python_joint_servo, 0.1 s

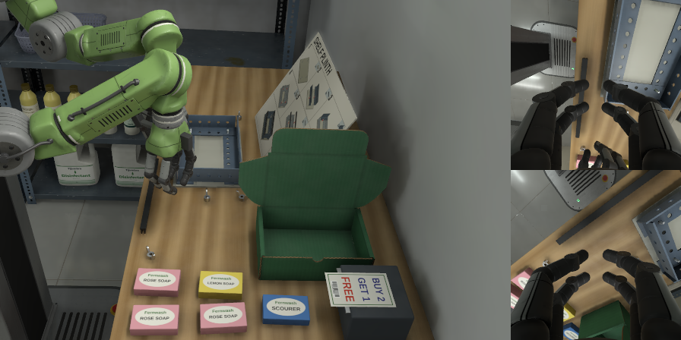R joints -17 -38 68 86 114 155 74, 367 -108 96, 1 0 -100, 54 84 0, 19, tips 19 -17 147, 18 17 146, -18 17 146, -18 -17 147. L joints -31 -46 82 77 120 147 -22, 339 42 108, 0 0 -100, 99 12 0, 18, tips 18 17 146, 18 -17 147, -18 -18 146, -18 17 146. Torso joints 822. Base. Camera 468 -964 791, 7 79 -61, 100 -4 6
right.servo_j([-0.303, -0.670, 1.185, 1.504, 1.982, 2.708, 1.286])
right.gripper.move(0.019)
right.move_thumb(0.019, -0.017, 0.147)
right.move_index(0.018, 0.017, 0.146)
right.move_middle(-0.018, 0.017, 0.146)
right.move_ring(-0.018, -0.017, 0.147)
left.servo_j([-0.540, -0.802, 1.429, 1.335, 2.098, 2.574, -0.384])
left.gripper.move(0.018)
left.move_thumb(0.018, 0.017, 0.146)
left.move_index(0.018, -0.017, 0.147)
left.move_middle(-0.018, -0.018, 0.146)
left.move_ring(-0.018, 0.017, 0.146)
torso.move(0.822)
base.move(0.000, 0.000, 0.000)

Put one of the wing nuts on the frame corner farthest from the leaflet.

right.servo_j([-0.303, -0.670, 1.184, 1.506, 1.982, 2.707, 1.287])
right.move_index(0.018, 0.018, 0.146)
right.move_middle(-0.018, 0.018, 0.146)
left.servo_j([-0.542, -0.790, 1.373, 1.364, 2.123, 2.544, -0.342])
left.gripper.move(0.019)
left.move_index(0.018, -0.018, 0.147)
left.move_middle(-0.018, -0.018, 0.147)
